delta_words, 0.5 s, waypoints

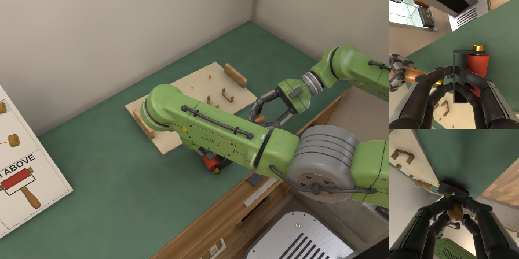R 167 615 491, -79 52 -33, 55 37 -75, 0, tips 20 -3 146, 18 7 147, -18 5 146, -18 -5 147. L 74 660 454, 51 83 24, -77 56 -31, 0, tips 18 5 146, 18 -7 145, -18 -6 146, -18 6 146. Base. Camera 712, 1 80 60, 100 -1 0

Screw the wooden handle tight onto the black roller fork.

R left 1 tipnear 1 ccw 1 tipright 1t499522486i500466477m500467478r500534476 L right 0 tipaway 0t500479488i500530482m500534476r500466476 B500500500
